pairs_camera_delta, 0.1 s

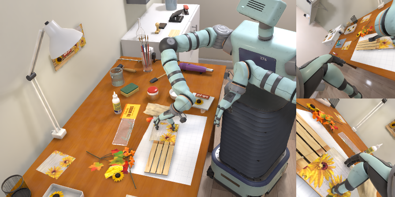R 83 146 1345, 8 79 61, -97 -8 23, 67, tips 12 -1 104, 18 79 105, 3 79 105. L 305 75 1114, 9 79 61, 72 -47 51, 81, tips 13 10 103, 18 -89 104, 3 -89 105. Base. Camera 959, -9 -79 -61

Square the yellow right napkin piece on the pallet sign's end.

R: position x=+0 y=-3 z=-2 grip=-1 thumb thumb_x=+1 thumb_y=+0 thumb_z=+0 index index_x=+0 index_y=+1 index_z=+0 middle middle_x=+0 middle_y=+1 middle_z=+0 | L: position x=+0 y=+0 z=+0
